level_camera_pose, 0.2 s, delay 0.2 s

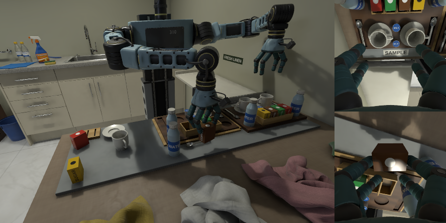R 112 311 499, 0 100 0, -83 0 -56, 46, tips 18 -31 131, 19 31 131, -19 24 130, -19 -23 130. L 449 198 764, 0 100 0, -97 0 -25, 79, tips 19 48 131, 19 -47 132, -19 -48 131, -19 48 131. Base. Camera 420, -2 45 89, 100 4 0
R528578375500600500417500444046t500500500i500500500m500500500r500500500 L612550441500600500403500475079t500500500i500500500m500500500r500500500 B500500500

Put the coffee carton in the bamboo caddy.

R526568383500600500467500406031t500502500i500496500m500504501r500496501 L612549441500600500403500475079t500500501r500501500
